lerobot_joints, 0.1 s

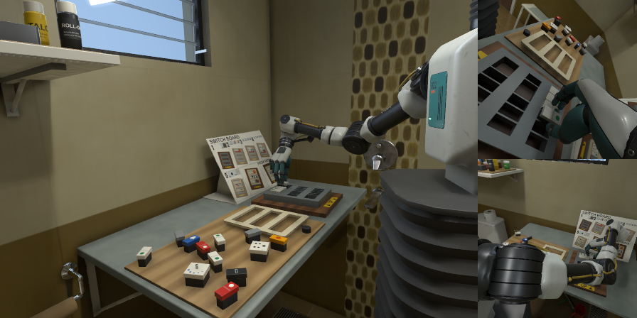R joints 37 47 61 79 -103 -84, 457 -486 85, 2 5 -100, 29 96 5, 34, tips 15 22 124, 24 71 125, 6 71 125, -10 41 58, -22 40 52. Torso joints 365. Base. Camera 302 670 393, 28 -94 -18, -96 -28 -4
{"j1.pos": 36.6, "j2.pos": 46.9, "j3.pos": 61.3, "j4.pos": 79.0, "j5.pos": -103.1, "j6.pos": -84.5, "grip.pos": 35, "thumb_x.pos": 15.0, "thumb_y.pos": 21.9, "thumb_z.pos": 124.3, "index_x.pos": 23.9, "index_y.pos": 70.5, "index_z.pos": 125.4, "middle_x.pos": 6.2, "middle_y.pos": 70.8, "middle_z.pos": 125.3, "ring_x.pos": -9.8, "ring_y.pos": 41.0, "ring_z.pos": 57.8, "little_x.pos": -21.7, "little_y.pos": 40.3, "little_z.pos": 52.2, "t1.pos": 365.2, "forward.pos": 0.0, "left.pos": 0.0, "turn_left.pos": 0.0}

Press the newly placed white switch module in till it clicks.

{"j1.pos": 38.4, "j2.pos": 47.6, "j3.pos": 59.5, "j4.pos": 77.0, "j5.pos": -104.8, "j6.pos": -85.6, "grip.pos": 37, "thumb_x.pos": 14.9, "thumb_y.pos": 21.4, "thumb_z.pos": 124.2, "index_x.pos": 23.9, "index_y.pos": 72.0, "index_z.pos": 125.4, "middle_x.pos": 6.1, "middle_y.pos": 72.2, "middle_z.pos": 125.3, "ring_x.pos": -9.9, "ring_y.pos": 40.2, "ring_z.pos": 62.5, "little_x.pos": -21.8, "little_y.pos": 39.5, "little_z.pos": 56.1, "t1.pos": 365.2, "forward.pos": -0.1, "left.pos": 0.1, "turn_left.pos": 0.0}
